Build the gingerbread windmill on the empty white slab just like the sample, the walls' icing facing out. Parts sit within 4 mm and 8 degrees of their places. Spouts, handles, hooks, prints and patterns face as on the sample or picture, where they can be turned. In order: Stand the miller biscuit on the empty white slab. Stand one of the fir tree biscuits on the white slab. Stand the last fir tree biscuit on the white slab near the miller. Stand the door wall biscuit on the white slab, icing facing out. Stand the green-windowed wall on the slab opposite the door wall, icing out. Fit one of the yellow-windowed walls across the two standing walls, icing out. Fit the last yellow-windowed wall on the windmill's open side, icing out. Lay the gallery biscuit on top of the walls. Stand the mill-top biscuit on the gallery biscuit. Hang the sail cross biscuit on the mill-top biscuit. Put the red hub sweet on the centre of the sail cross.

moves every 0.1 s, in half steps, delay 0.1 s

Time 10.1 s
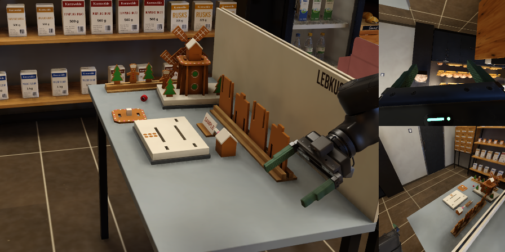C524 R555636476420545460551516416110e632539444

hold
B501501499
B504505497
B508510494
B512515491
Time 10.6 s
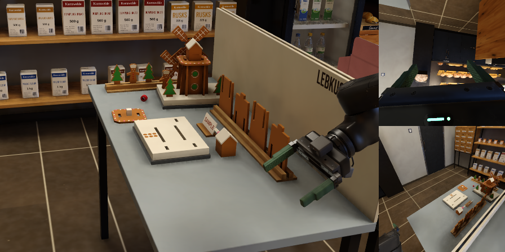C524 R554636476420545460551516415110e631539444

B515520489
B519525486
R499500498 B522529483
B526533481
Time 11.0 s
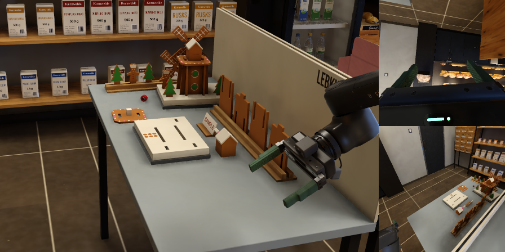C524 R545636475418545464547516413110e622539440

B529537479
B532540476
B534543474
B537547473
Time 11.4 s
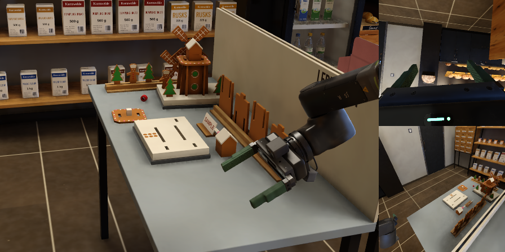C524 R529636474416545469541516410110e604539434

B539549471
B541551469
B543553469
B544555468
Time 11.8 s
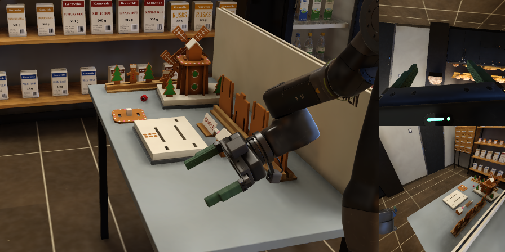C524 R507636474413545477533516407110e580539428

B544555467
B545556467
B545556467
B545556467
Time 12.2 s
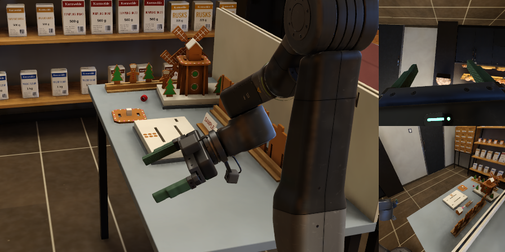C524 R483636477412545486523516404110e551539424

B544555467
B543554468
B542552469
B541550470
